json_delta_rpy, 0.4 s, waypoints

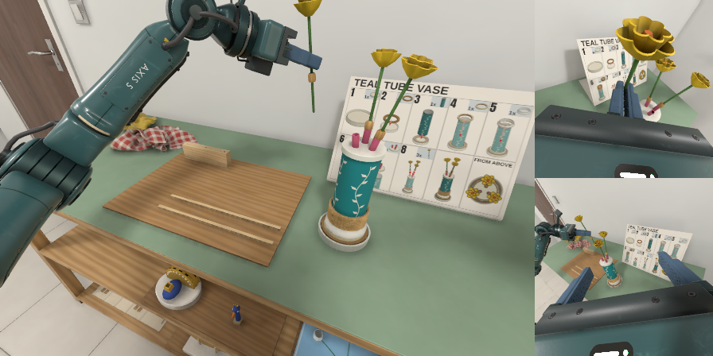R 342 -310 456, 83 48 -29, 51 -86 5, 110. L 592 63 343, 56 -76 -34, -79 -61 5, 4. Base. Head 14 34. Camera 115 22 417, 80 20 -56, 25 -97 0

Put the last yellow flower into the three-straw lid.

{"right": {"position": {"x": 0.0, "y": 0.2, "z": 0.1}}, "left": {"position": {"x": -68.2, "y": -76.6, "z": -7.3}, "rotation": {"roll": -0.7, "pitch": -1.0, "yaw": -1.5}, "grip": 0.00}, "base": {"forward": 0.1, "left": 0.0, "turn_left": 0.0}}
